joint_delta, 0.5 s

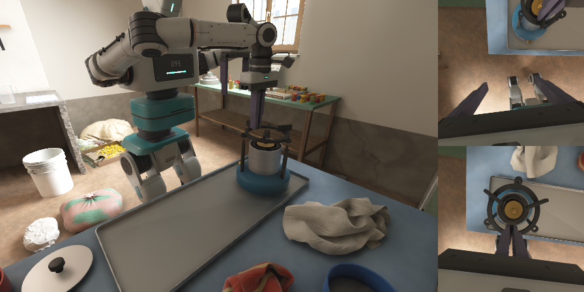R joints 109 3 -103 62 -68 89 -114, 525 2 199, 0 0 -100, -16 -99 0, 8. L joints 112 37 -80 113 116 -103 81, 351 127 278, 0 0 -100, 0 -100 0, 128. Torso joints 333. Camera 834 -571 422, -57 70 -43, 78 63 0

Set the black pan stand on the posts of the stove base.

R482507492518485475509492 L500500500501500500500500
